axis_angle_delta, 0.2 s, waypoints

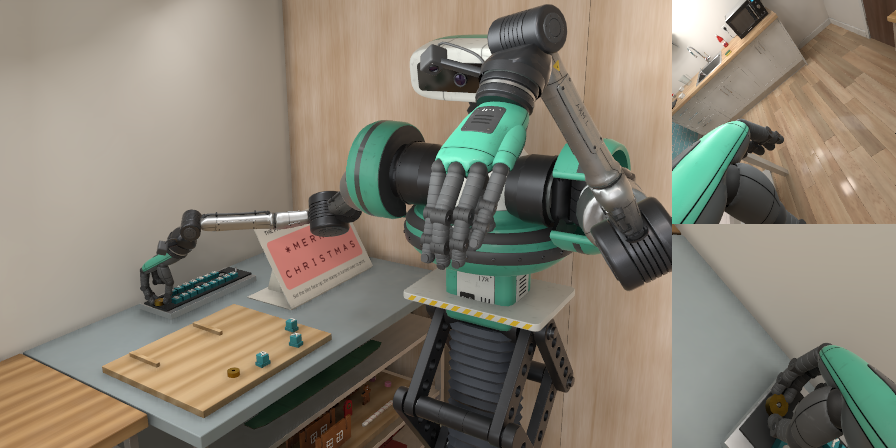R 160 -797 38, 0 1 -100, 30 -95 0, 18, tips 13 28 124, 24 61 125, 6 60 125, -10 40 63, -21 39 57. L 561 249 495, 0 0 -100, -100 0 0, 96, tips 15 12 123, 21 -106 124, 4 -106 125, -13 -107 122, -28 -104 102. Base. Camera 1192 578 728, -75 -59 -29, -61 79 -3

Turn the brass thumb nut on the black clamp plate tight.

right position: -0.1 -0.1 -0.1; rotation: 0.02 0.01 -1.00 25.0; gripper: 0.2; thumb: 0.4 1.6 -0.4; index: -0.1 -0.8 -0.3; middle: 0.0 -0.7 -0.3; ring: 0.0 0.0 -0.2; little: 0.1 0.1 -0.2
left position: 0.1 -0.1 0.0
base: 0.0 0.0 0.0
